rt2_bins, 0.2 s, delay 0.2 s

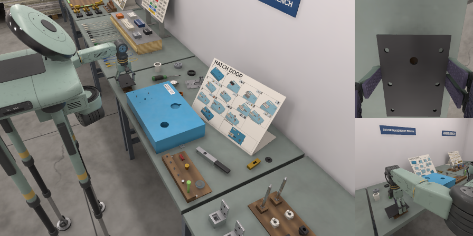R 523 391 51, 0 0 -100, -100 0 0, 93. Base. Camera 156 -1061 1042, 34 66 -67, 89 -45 0

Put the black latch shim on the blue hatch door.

0 129 126 142 128 128 128 77 128 128 128
